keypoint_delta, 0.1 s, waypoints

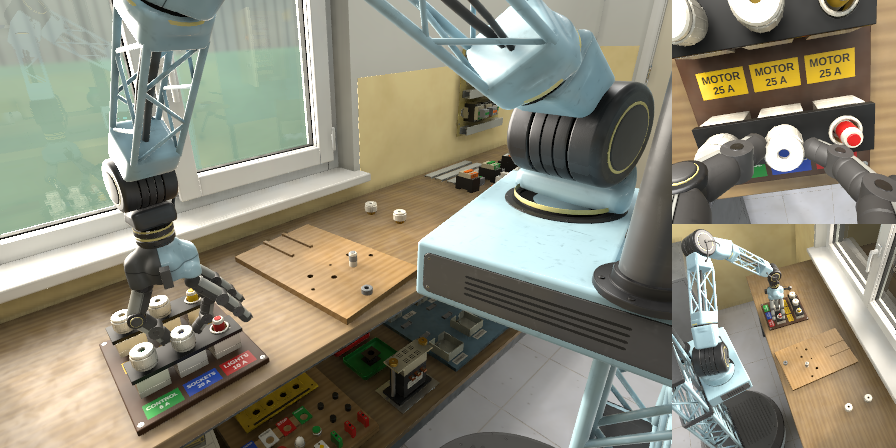R -302 454 582, 0 100 1, 89 0 46, 32, tips 0 -28 175, 30 114 165, 0 28 178, -30 112 167. Camera 544, -2 41 91, 100 5 0

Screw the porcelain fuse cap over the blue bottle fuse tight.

R501500498512501510488501486t500512496i500492505m500481493r500492505
